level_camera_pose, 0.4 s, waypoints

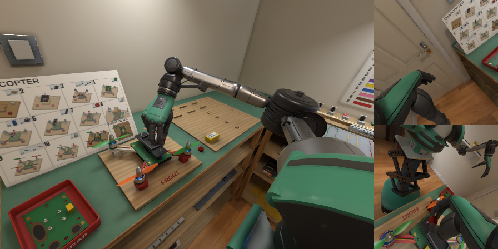R -50 304 390, 0 100 0, -37 0 -93, 15, tips 15 31 124, 25 61 125, 6 62 125, -10 43 56, -22 42 51. L -463 217 -38, -1 100 1, 71 1 -71, 96, tips 15 12 123, 21 -106 124, 4 -106 125, -13 -107 122, -28 -104 102. Base. Head -46 26. Camera 1303, 5 52 85, 99 -10 0
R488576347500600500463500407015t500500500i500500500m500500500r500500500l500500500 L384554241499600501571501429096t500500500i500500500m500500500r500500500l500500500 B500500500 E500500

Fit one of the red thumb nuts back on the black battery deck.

R487577347500600499464499407000t502519494i498490497m500492497l501499501 E501500
